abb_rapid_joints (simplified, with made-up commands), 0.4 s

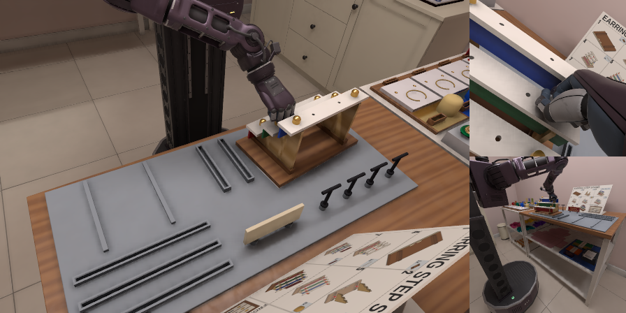R joints 110 38 -122 110 54 -44 90, 551 -69 923, 6 20 -98, 99 11 9, 0, tips 29 55 85, 17 36 53, 4 33 54, -8 31 50, -18 31 46. Torso joints 598. Base. Camera 982 -501 1399, -57 40 -72, 51 86 8
MoveAbsJ [110.3,38.2,-122.0,109.8,53.7,-43.9,89.5], v10, fine, tool0;
g_MoveTo 0.0;
Set_thumb [29.3,55.1,85.3];
Set_index [17.3,35.6,53.5];
Set_middle [4.4,33.5,54.3];
Set_ring [-8.2,31.3,49.7];
Set_little [-18.4,31.3,45.9];
Set_torso [597.9];
Set_base [0.0,0.0,0.0];

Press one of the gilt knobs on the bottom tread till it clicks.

MoveAbsJ [113.5,42.6,-122.4,120.4,51.0,-48.1,94.8], v150, fine, tool0;
Set_thumb [29.1,55.4,85.2];
Set_index [17.3,35.5,53.4];
Set_middle [4.7,33.6,54.1];
Set_ring [-8.4,31.8,49.2];
Set_little [-18.2,31.3,45.9];
Set_base [0.1,-0.1,0.0];
